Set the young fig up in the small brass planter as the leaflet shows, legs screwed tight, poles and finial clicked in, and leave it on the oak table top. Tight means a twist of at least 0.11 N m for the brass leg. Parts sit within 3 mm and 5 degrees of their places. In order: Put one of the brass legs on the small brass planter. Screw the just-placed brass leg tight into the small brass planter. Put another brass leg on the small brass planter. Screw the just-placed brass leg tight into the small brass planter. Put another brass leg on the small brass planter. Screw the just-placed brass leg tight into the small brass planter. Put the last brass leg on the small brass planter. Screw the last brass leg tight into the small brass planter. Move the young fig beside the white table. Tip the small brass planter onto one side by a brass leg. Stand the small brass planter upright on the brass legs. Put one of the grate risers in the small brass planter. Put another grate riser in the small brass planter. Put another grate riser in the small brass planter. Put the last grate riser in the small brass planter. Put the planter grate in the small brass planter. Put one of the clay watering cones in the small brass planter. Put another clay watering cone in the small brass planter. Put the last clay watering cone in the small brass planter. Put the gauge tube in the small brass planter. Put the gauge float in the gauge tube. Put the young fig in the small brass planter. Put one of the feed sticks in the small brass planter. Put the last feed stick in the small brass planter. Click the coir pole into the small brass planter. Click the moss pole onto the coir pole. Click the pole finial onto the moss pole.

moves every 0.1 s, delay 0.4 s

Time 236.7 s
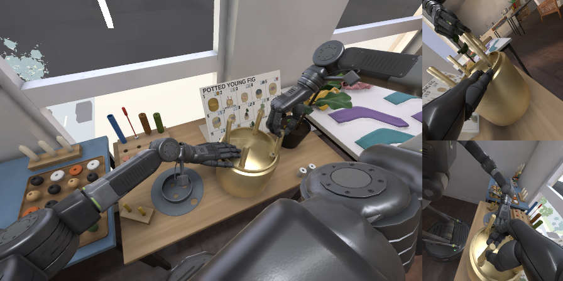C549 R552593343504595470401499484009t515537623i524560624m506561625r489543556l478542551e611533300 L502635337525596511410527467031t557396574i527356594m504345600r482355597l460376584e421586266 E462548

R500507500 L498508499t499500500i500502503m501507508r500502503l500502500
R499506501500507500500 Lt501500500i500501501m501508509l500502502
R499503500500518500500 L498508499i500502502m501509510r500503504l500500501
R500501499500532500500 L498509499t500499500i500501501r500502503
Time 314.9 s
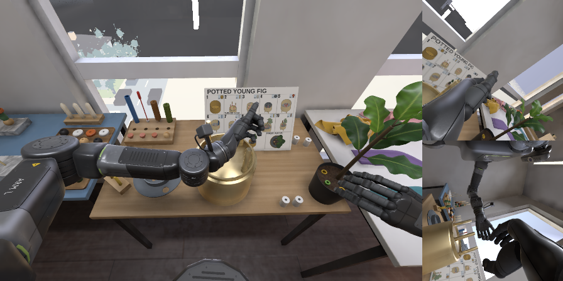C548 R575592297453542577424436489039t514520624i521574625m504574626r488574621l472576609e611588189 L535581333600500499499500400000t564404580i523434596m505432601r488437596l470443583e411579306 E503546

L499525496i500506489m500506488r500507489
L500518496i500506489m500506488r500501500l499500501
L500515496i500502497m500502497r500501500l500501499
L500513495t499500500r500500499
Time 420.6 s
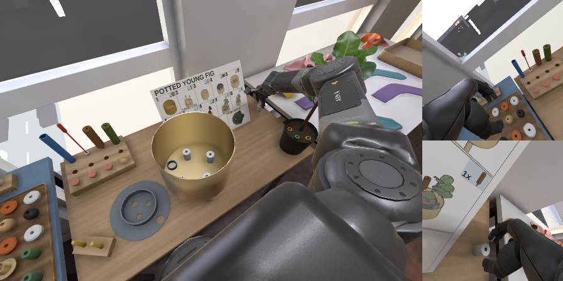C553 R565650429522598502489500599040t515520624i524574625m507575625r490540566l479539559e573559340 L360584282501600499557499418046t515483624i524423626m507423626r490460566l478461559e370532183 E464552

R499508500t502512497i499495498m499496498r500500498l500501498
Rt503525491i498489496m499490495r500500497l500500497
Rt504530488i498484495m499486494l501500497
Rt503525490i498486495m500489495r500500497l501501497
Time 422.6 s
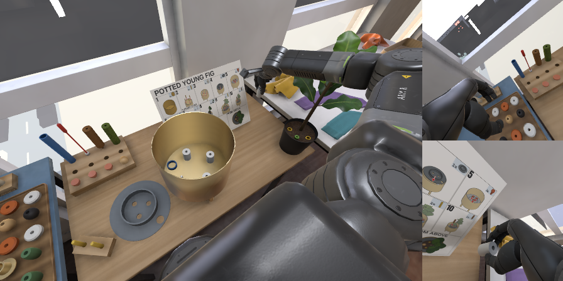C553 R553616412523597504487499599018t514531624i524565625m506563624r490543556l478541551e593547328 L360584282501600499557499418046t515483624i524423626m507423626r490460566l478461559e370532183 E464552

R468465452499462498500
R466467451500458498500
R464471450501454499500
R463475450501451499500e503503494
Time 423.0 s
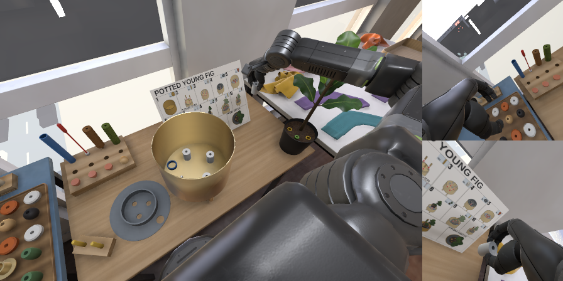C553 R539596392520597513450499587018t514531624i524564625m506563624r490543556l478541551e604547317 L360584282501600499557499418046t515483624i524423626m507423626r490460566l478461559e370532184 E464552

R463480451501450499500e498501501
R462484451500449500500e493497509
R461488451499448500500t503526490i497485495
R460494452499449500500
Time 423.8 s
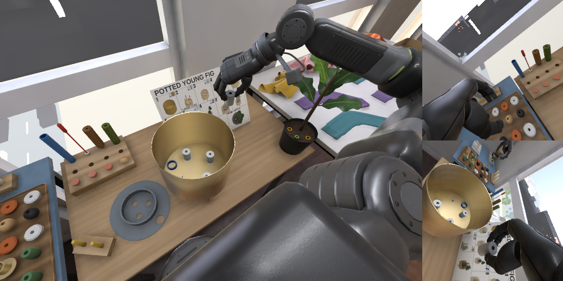C553 R510579354495596528402501478018t514531624i524565625m506563624r490543556l478541551e605547316 L360584282501600499557499418046t515483624i524423626m507423626r490460566l478461559e370532184 E464552

R460527458498456498500e439491539
R462534461498459499500e433498535
R468542466498464499500e436504528
R476547474499469500500
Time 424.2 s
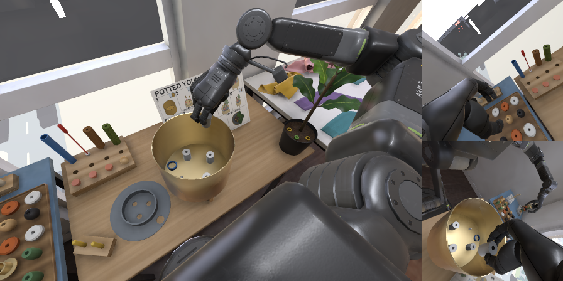C553 R491585332479597514447501415018t514531624i523565625m506563624r490543556l478541551e586538334 L360585282501600499557499418046t515483624i524423626m507423626r490460566l478461559e370532184 E464552

R485546483500477500500
R492540490500484500500
R497531495500491500500
R500523498500496501500t503522492i499487496m499491497e490510501
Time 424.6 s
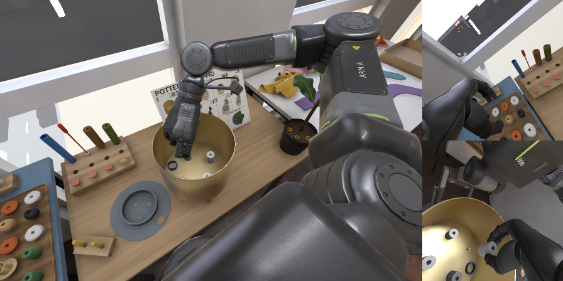C553 R477602317478597500499500400018t514531624i523565625m506563624r490543556l478541551e560540346 L360585282501600499557499418046t515483624i524423626m507423626r490460566l478461559e371532183 E464552

R501511500t502518494i499489497m499493498e496503500
R501503500t502517495
Rm500493497
Ri498489497
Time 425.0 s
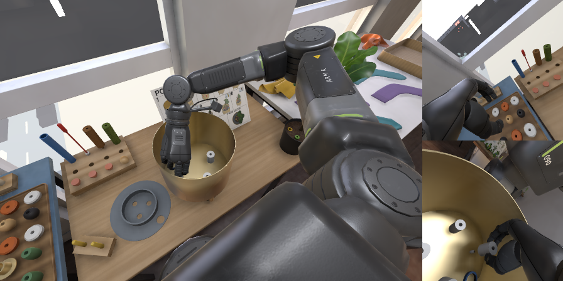C553 R475616315478597496515499401018t514531624i524565625m506564624r490543556l478541551e551547348 L360585282501600499557499418046t515483624i524423626m507423626r490460566l478461559e371532183 E464552

hold
hold
hold
R502499500
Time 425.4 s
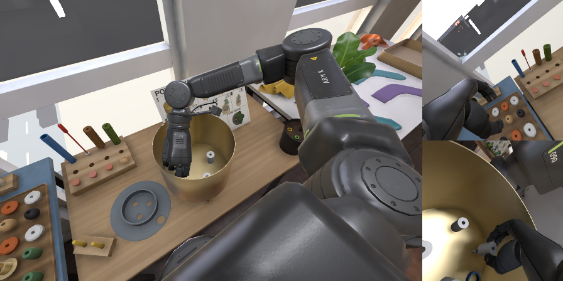C553 R474617315477597496515500401019t514530624i524565625m506564625r490543556l478541551e550547348 L360585282501600499557499418046t515483624i524423626m507423626r490460566l478461559e370532184 E464552

hold
R502499500
hold
hold
hold
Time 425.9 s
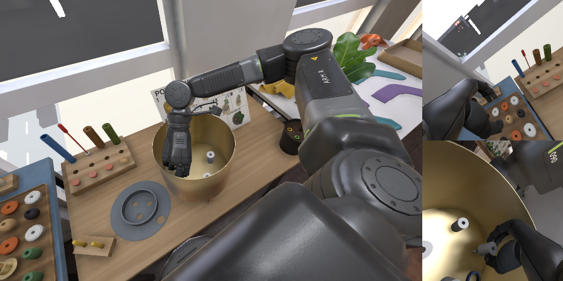C553 R475617315477597496514500401019t514530624i524565625m506564624r490543556l478541551e551547348 L360585282501600499557499418046t515483624i524423626m507423626r490460566l478461559e370532184 E464552

R501500500
R501502500500500499500
R500503499
R500504499500500499500
R500504500500500499500
R500505500500500498500
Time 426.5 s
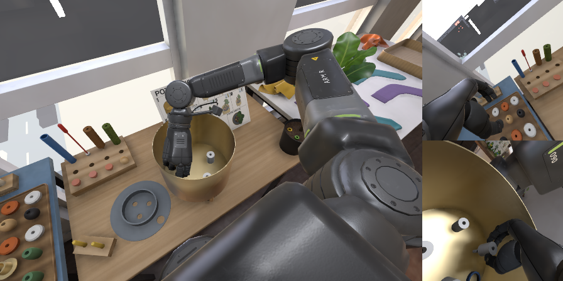C553 R475618315478597496515500401019t514530624i524565625m506564624r490543556l478541551e551547348 L360585282501600499557499418046t515483624i524423626m507423626r490460566l478461559e370532184 E464552

R500504500
R500504500500500499500
R500503500500500499500
R500503499
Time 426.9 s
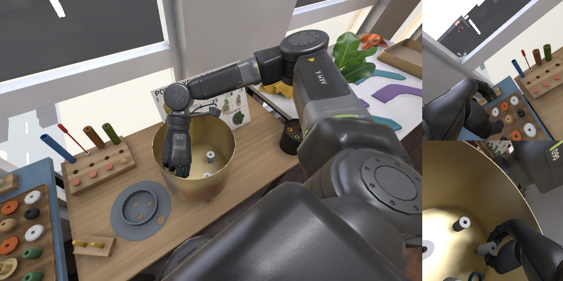C553 R475619315479598496515499401019t514530624i524565625m506564624r490543556l478541551e550548348 L360585282501600499557499418046t515483624i524423626m507423626r490460566l478461559e370532184 E464552

R501503499
R501504500
R501505500
R501505500
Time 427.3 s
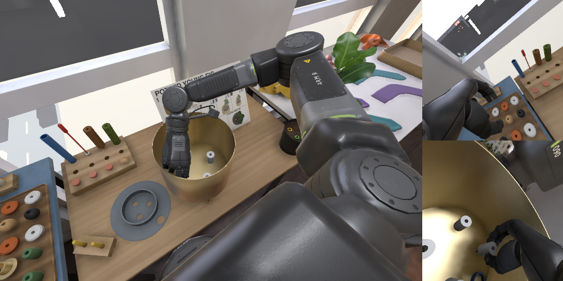C553 R474622315482598496515499401019t514530624i524565625m506564624r490543556l478541551e548549348 L360585282501600499557499418046t515483624i524423626m507423626r490460566l478461559e370532184 E464552

R501504499
R501504499
R501504500
R501505500
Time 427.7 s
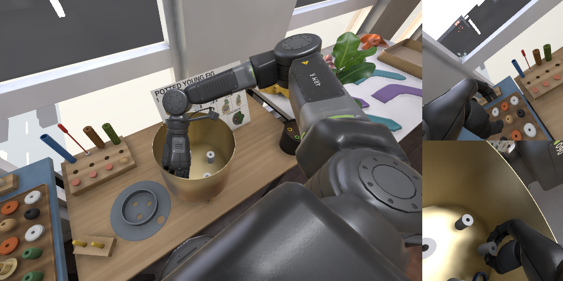C553 R474624315482598496515499401019t514530624i524565625m506564624r490543556l478541551e547550348 L360585282501600499557499418046t515483624i524423626m507423626r490460566l478461559e370532184 E464552

R501505500
R501505500
R501503500
Rt502519494i498489496
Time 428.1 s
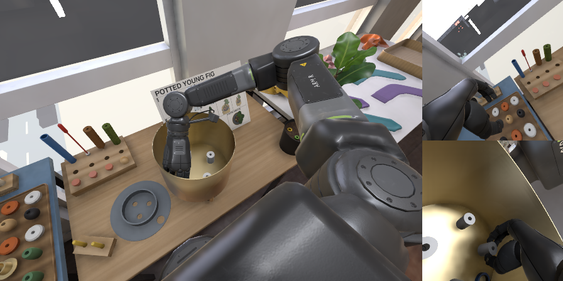C553 R474626315482598496515499401019t514530624i524565625m506564624r490543556l478541551e547551348 L360585282501600499557499418046t515483624i524423626m507423626r490460566l478461559e370532184 E464552

Rt503522492i498487495m500492497
Rt503525490i498486495m500490496
Rt504528489i498484495m500489496
Rt504528488i498484494m500488495 Li500499500
Lt500507501i500491499m500497499r500500501
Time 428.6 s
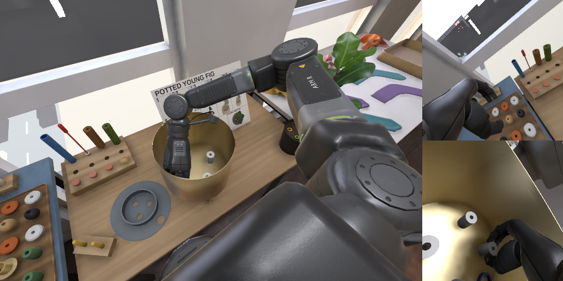C553 R474627315481598496515499401018t514531624i524565625m506563624r490543556l478541551e547552348 L360585282501600499557499418046t515483624i524423626m507423626r490460566l478461559e370532184 E464552

Lt499523500i500474495m499485498r499498515l501501507
Lt499537494i498462490m499466494r496477541l500494528
Lt500539486i497460483m498459488r494437544l495461544
Lt501529483m498466486r496420522l491419519
Lt500516487i499487491r500437496l492427496
Lt501506494i500496497m499491494r503470490l495460482
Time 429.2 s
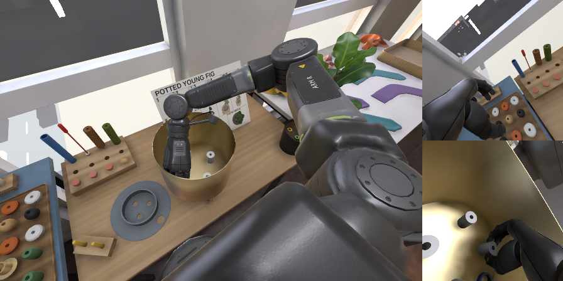C553 R474627315481598496515499401018t514531623i525564625m507563624r490543556l478541551e547552348 L360585282501600499557499418090t514506624i523397621m506405624r489457587l477463571e370532184 E464552

Lt501502497r502488494l499489490
Rt503521492i497488496m499491496 L502499500t500498501i500503502m500502501r501498500l500496496
Rt501507498i499496499m500497499 L507501501t500497502i500502501
R501502500t500499500i500501500m500501500 L514506502t500499502i500501502m500502502
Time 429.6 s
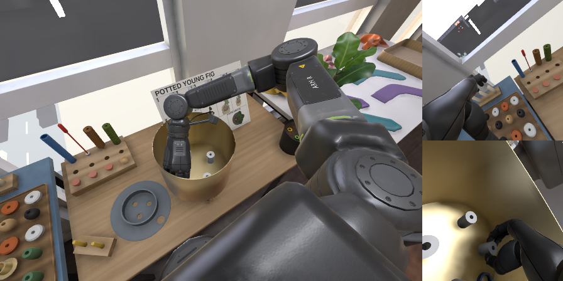C553 R474627315481598496515499401018t514531623i525564625m507563624r490543556l478541551e547552348 L360585282501600499557499418096t515536607i521371607m504371610r486374607l470381590e370532184 E464552

R501502500t500499500i501501500 L527517505t500497502i500501501m500501500
R501500500t500499500i500502500m500502500e499496501 L539529507t500491506i500506503m500503501
R502492500t500499500i500502500m500502500 L549537509t500501500i500501501m501500500e496502525
R502482500500501500500t500495500i500505500m500506500r500499501l500499501 L553539511t500503498m500499500e495503533
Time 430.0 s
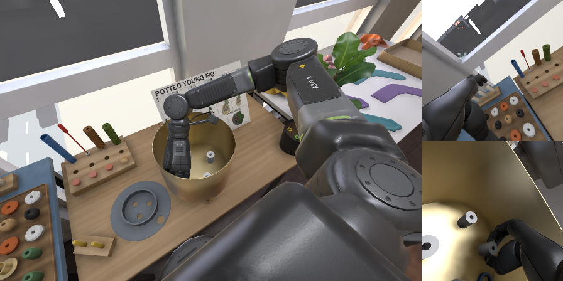C553 R474627315481598496515499401019t514530623i524565625m506564624r490543556l478541551e547552349 L362585283501600499557499418096t515534608i521372608m504372610r487371607l470377586e370532184 E464552

R503469503500510500500t501494500r500499502l501497503 L554538512e496506542
R507462507500520499500t501496501m500503501r500498506l501498505 L553540512500501500500e497514547
R514455516500533497500t501498501i499500500m500501501r500499504 L554539512e500516552
R523453524499544496500i499500500r500497504 L555539513501501500500e504521556
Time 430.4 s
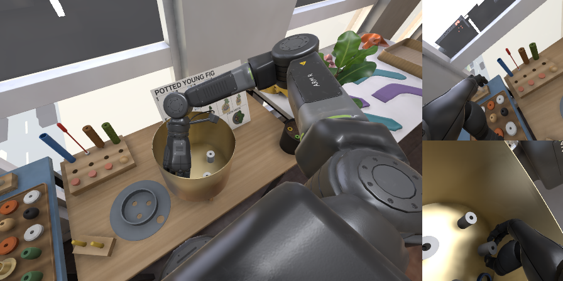C553 R475624315482598496514499401026t514527623i524569625m506568624r490543556l478541551e547549348 L381600287500600499557499418096t515532610i521374610m504373611r487372607l470377586e369533194 E464552

R530456529498549496500r500498504l500500502 L555538513501501500500e509526558
R533459531498549497500 L554538513e514529558
R536462532497549497500l500500502 L553540513
R538464533497549497500r500501501l500500502 L550539512500501500500
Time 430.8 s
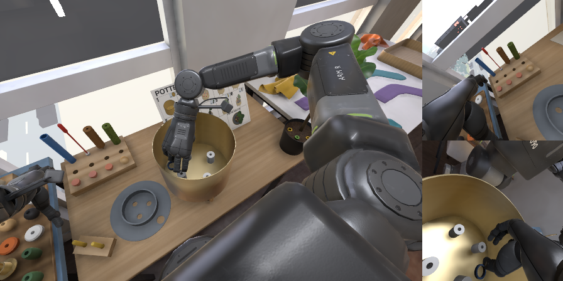C553 R480607322485599504470499405033t515522624i524571625m506571625r490541561l479539556e566540344 L403617292500600499556499417096t515533609i521373610m504373611r487372607l470377586e369540215 E464552

R540466535496550497500r500501501 L546540511e527538544
R540469536496549498500r500501501 L538540509501501500500e528536535
R541474539496548498500 L523534505e520528520
R542479541497548499500 L508525501
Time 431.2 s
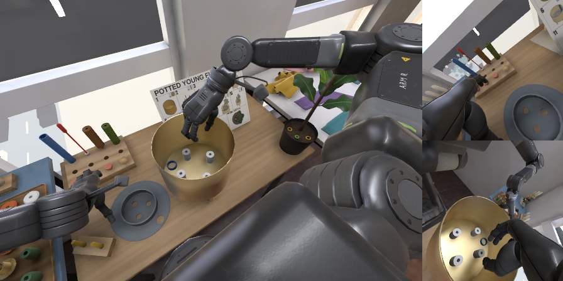C553 R495591336494599508415499448034t515522625i524571625m506571625r490539565l478539558e591540329 L425634297500600499556499417096t515533609i521373610m504373611r487372607l470377586e376554238 E464552

R540486542497548499500 L500513499
R535493538497544500500 L498504499
R523500527498533500500
R511505515499521500500
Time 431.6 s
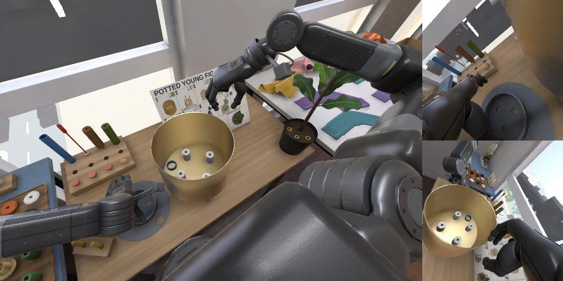C553 R512580352499600504401498516034t515522625i524571625m506571625r490540566l478539559e604548315 L435648300500600500555500416096t515533609i521373610m504373611r487372607l470377586e384566248 E464552

R503505506500510499500
R500502501500503499500
hold
hold
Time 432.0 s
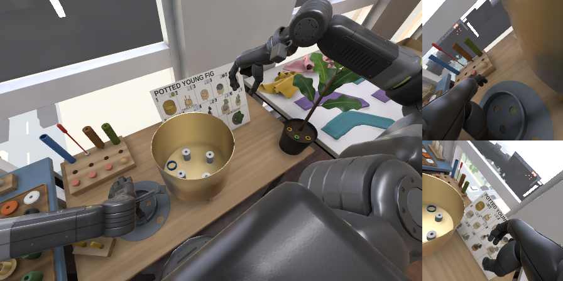C553 R523580364499600500421499561034t515522625i524571625m506571625r490540566l478539559e608550311 L435649300500600500555500416096t515533609i521373610m504373611r487372607l470377586e384567248 E464552

hold
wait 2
R497499499 L498500499
L497500499
hold
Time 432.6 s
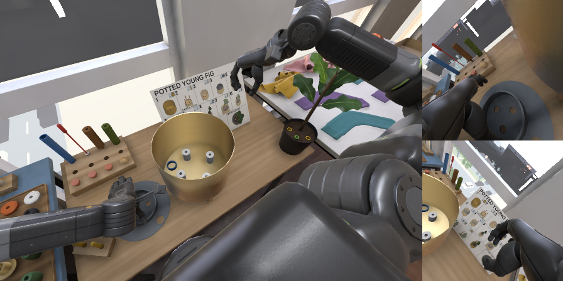C553 R523580364500600500422499563034t515522625i524571625m506571625r490540566l478539559e608550311 L435649300500600500555500416096t515533609i521373610m504373611r487372607l470377586e384567248 E464552

hold
hold
L500506499t500498503i500505504m500503503r500505504l501504504
R499499499 L500513499t500492507i500510508m500509508r500510508l502508509
L501520499t500489508i500513509m500512509r500513509l501510509
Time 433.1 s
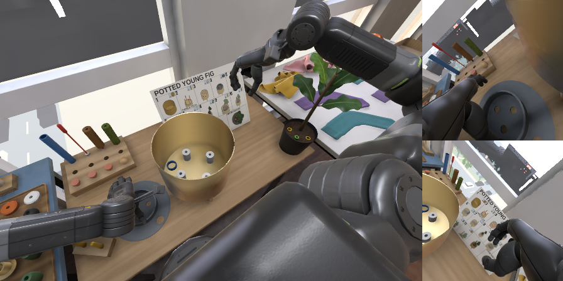C553 R523580364500600500422500563034t515522625i524571625m506571625r490540566l478539559e608550311 L435649300500600500555500416096t515533609i521373610m504373611r487372607l470377586e384567247 E464552

L500523500500500501500t500490506i500514509m500513509r500513508l501509508e507513504
L501521499i500513507m500513507r500512507l500510508e507512504
L501515499i500506504m500507504r500510505l500506504e505509502
L500510498t501500500i500505502m500500499r500505502l500506504
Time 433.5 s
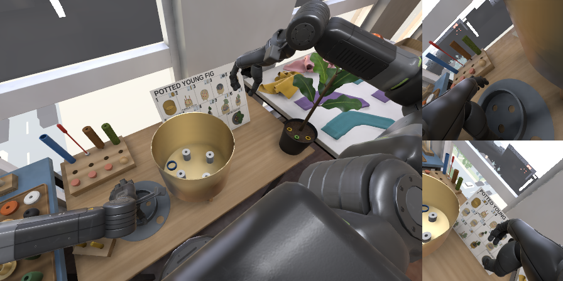C553 R523580364500600500422499563034t515522625i524571625m506571625r490540566l478539559e608550311 L435654300500600500555500416096t515526615i521383617m504381618r487381614l472385594e385571247 E464552

L500508497t502493503i500510503m500500499r501500500
Lt501487505i500516505m500506500r500502501
Lt501488505i500516505m500506501r500502501
Lt501490504i500515505
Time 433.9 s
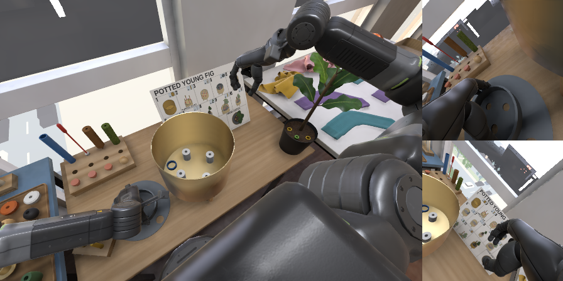C553 R523580364500600500422499563034t515522625i524571625m506571625r490540566l478539559e607550311 L435660300499600500555501416096t514526616i521386620m504389623r487392621l472396602e387573248 E464552

L499507498i500515505r501503501
L499505498i500515505
L499504498
L499502498
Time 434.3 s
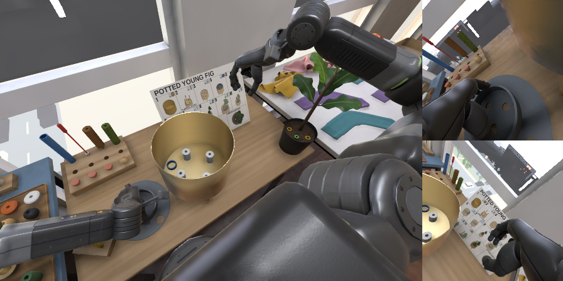C553 R523580364500600500422499563034t515522625i524571625m506571625r490540566l478539559e607550311 L435659301499600501555501416096t514524617i521385620m504389622r487392621l472398604e387573248 E464552

L499500498
L499492498499500500500
L499483498500501500500
L497470500500504500500t497489504e491477499
L495461501500507500500t496488504r500503501e487467497
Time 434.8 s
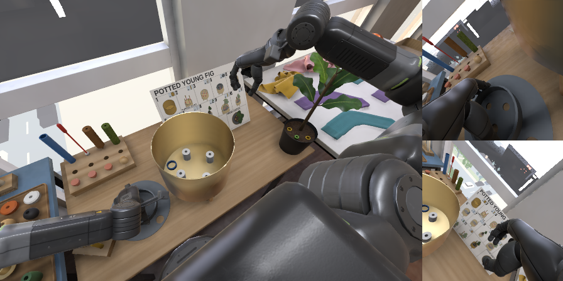C553 R523580364500600500422499563034t515522625i524571625m506571625r490540566l478539559e608550311 L435659300499600500554501416096t515524617i521386620m504389623r488392621l472398603e386573248 E464552

L489452504500511500500t496487504m500505501e483457491
L483448505499515500500t497486505i499512504m501506501r500504501e480452482
L478445506500518500500e479446474
L476445506500520500500
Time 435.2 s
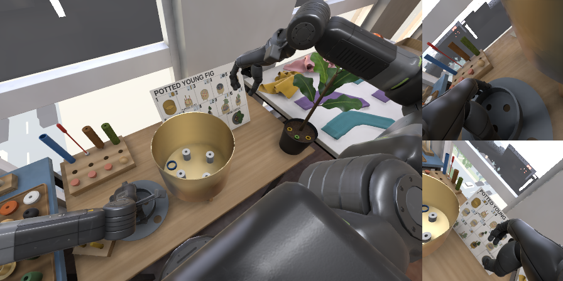C553 R523580364500600500422499563034t515522625i524571625m506571625r490540566l478539559e608550311 L434649300499600500550501413096t516524617i522389622m504389623r487392621l472398603e383565247 E464552

L476445505499523500500
R500499499 L480444504499525500500t497485504r501504501e492445465
L488442501500527500500e500444469
L497441499500529499500e507446474
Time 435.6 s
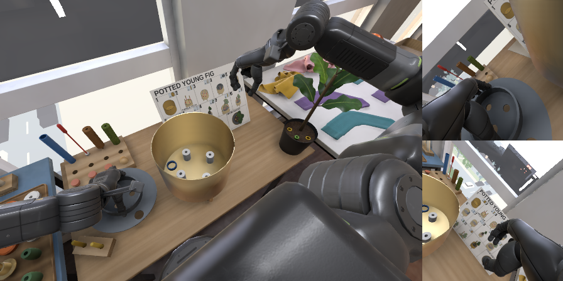C553 R523580364500600500422500563034t515522625i524571625m506571625r490540566l478539559e608550311 L426627302499600500527500404096t515524618i521389622m504389623r487392621l472398603e375544237 E464552

L508444498500529499500t496486504i499512504m500507501e511451481
L516450498500529500500e509467487
L526454498500531500500e502491494
L534457498500535500500
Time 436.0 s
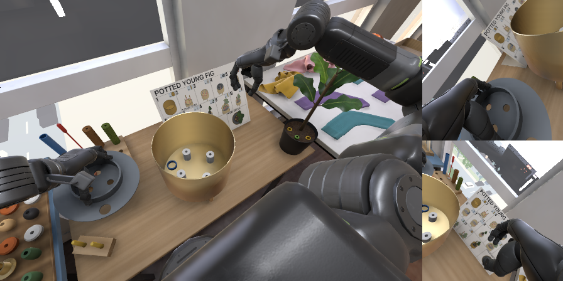C553 R523580364500600500422499563034t515522625i524571625m506571625r490540566l478539559e608550311 L421603303499600500488500401096t515523618i522388622m504389623r487392621l472398603e374521223 E464552

L541461498500538500500
L547466499499540499500
L550474503499541499500t496487503m501508501r501505501
L552480506499542500500e519512553
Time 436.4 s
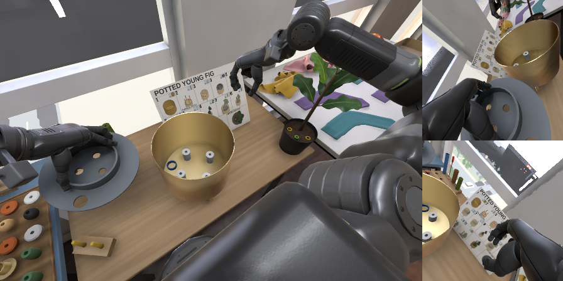C553 R523580364500600500422500563034t515522625i524571625m506571625r490540566l478539559e608550311 L431584303499600501446500416096t514523618i521388622m504389623r487392621l472398603e375515221 E464552

L552488510500541500500e527514559
L553495514500541499500e536516563
L550504518500541499500e545521564
L547511523500541500500e555523562
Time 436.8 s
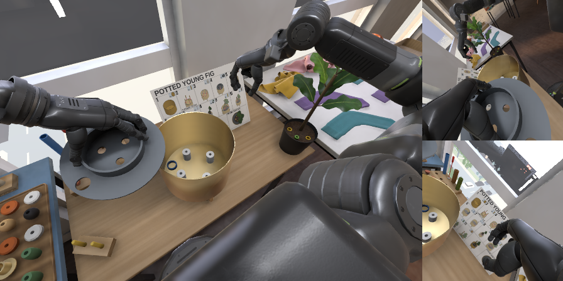C553 R523580364500600500422499563034t515522625i524571625m506571625r490540566l478539559e608550311 L449573304500600501412500453096t514523618i522388622m504389623r487392621l472398603e378519231 E464552

L542520527500540500500e563525557
L535525529500537500500
L523524522501529500500
L511516512501519500500i499511503
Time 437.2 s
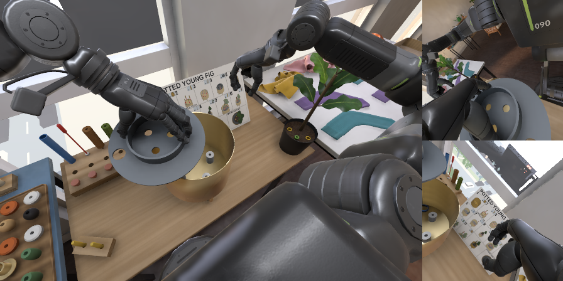C553 R523580364500600500422500563034t515522625i524571625m506571625r490540566l478539559e608550311 L473573312500600500402500518096t514523618i522388622m504389623r487392621l472398603e398528263 E464552

L502507504501509500500
L499502500
hold
hold
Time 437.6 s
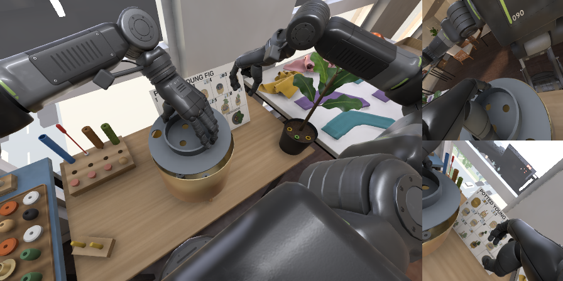C554 R523580363500600500422500563034t515522625i524571625m506571625r490540566l478539559e607550310 L483582321500600499418501558096t514523618i522388622m504389623r487392621l472398603e419537276 E464552

hold
hold
L501502499496500502500
L502506500492500503500
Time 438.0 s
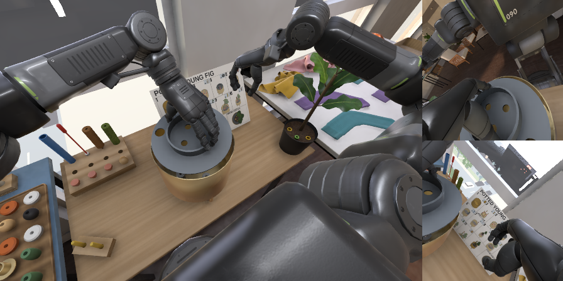C553 R523580364500600500422500563034t515522625i524571625m506571625r490540566l478539559e607550311 L484583321500600500420500560096t514523618i522388622m504389623r487392621l472398603e421537278 E464552

L503511500491500504500
L502515500493500503500i498510503r502506502
L500522499
L499528498499500501500
